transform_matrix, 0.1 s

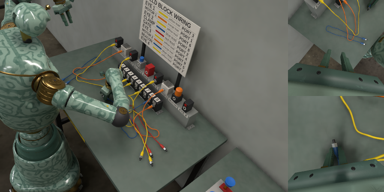R 406 -152 864, -8 22 -97, 94 34 0, 14. L 411 311 1116, 16 -30 -94, -89 -45 -1, 32. Base. Camera -124 -1019 1937, 49 51 -71, 79 -60 12
right matrix: -0.332 0.940 -0.082 0.406 0.913 0.342 0.224 -0.152 0.239 0.000 -0.971 0.864; gripper: 0.014
left matrix: 0.424 -0.891 0.162 0.411 -0.838 -0.453 -0.303 0.311 0.343 -0.007 -0.939 1.116; gripper: 0.032
base: 0.000 0.000 0.000

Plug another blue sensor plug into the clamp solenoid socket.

right matrix: -0.331 0.940 -0.083 0.407 0.913 0.341 0.223 -0.151 0.238 -0.002 -0.971 0.861; gripper: 0.000
left matrix: 0.424 -0.891 0.161 0.412 -0.838 -0.453 -0.303 0.311 0.343 -0.007 -0.939 1.115
